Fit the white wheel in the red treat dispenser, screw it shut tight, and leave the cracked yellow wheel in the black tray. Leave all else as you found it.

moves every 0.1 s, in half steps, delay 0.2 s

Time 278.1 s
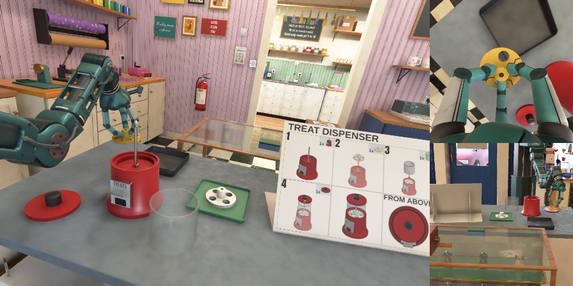C520 R430566440520596520526514404021t500481651i517510651m484509651e419547355

R500510500i485488491m515486490
Ri485488491m515486490
Ri486488491m515486490
Ri486488491m515486490
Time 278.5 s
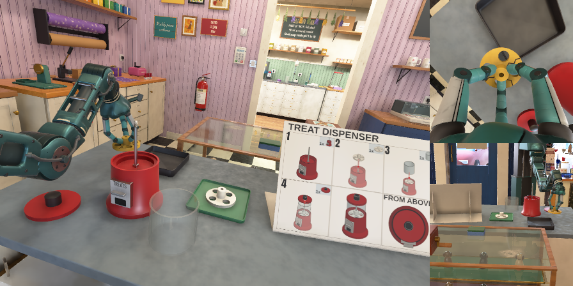C520 R430572440520596519526514404021t500481651i517510651m484509651e419553356

Ri486488491m515486490
Ri485488491m515486490
R520502504500504500500i485488491m515486490
R544506508500508500500t500515493i486488491m515486490
R574508516500512500500i486488491m515486490
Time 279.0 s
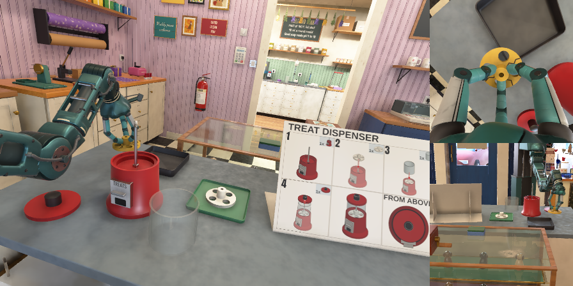C520 R430572440520596519526514404021t500481651i517510651m484509651e419553356

R593510523500514500500i486488491m515486490
R602512523500516500500i486488491m515486490
R594512522500516500500i486488491m515486490
R569518514500512500500i486488491m514486490
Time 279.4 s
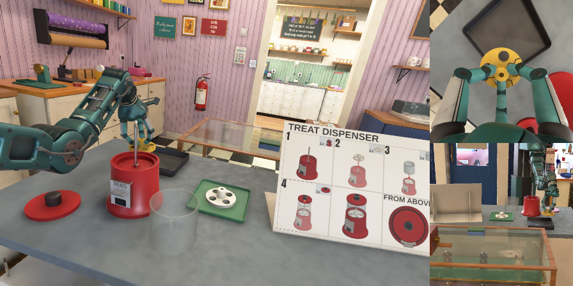C520 R446574444522596517517513402021t500481651i517510651m484509651e425549357

R539526508i486488491m514486490
R515526504i486488491m514486490
R504516503502500499500i486488491m514486490
Ri486488491m514486490
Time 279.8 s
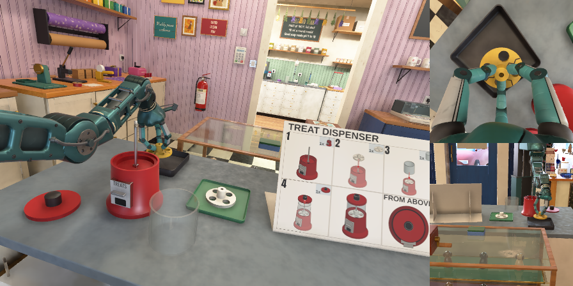C520 R458578446523596515510513401021t500481651i517510651m484509651e432543358

Ri486488491m514486490
Ri486488491m514486490
R499500498i486488491m514486490
Ri486488491m514486490
Ri486488491m514486490
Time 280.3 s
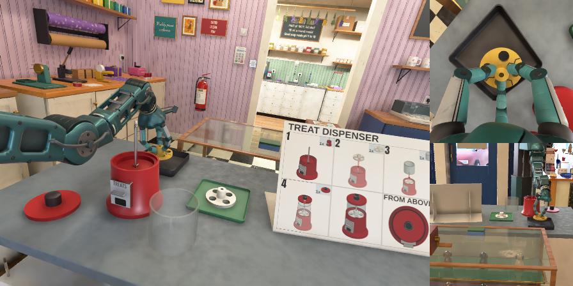C520 R458580447523596516510514401021t500481651i517510651m484509651e432544358

R500500500i486488491m514486490
R498514501i486488491m514486490
R496532500t500515492i486488491m514486490
R496542500i486488491m514486490
